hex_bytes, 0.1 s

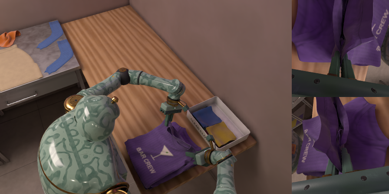R 178 1065 527, -59 66 46, 79 35 50, 8. L 82 1059 700, -20 87 -45, -82 -40 -41, 5. Base. Camera 1984, -3 77 64, 100 3 0

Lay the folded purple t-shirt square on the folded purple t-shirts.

7EE82F805814800814EC37F57D3815800800800F91800800800
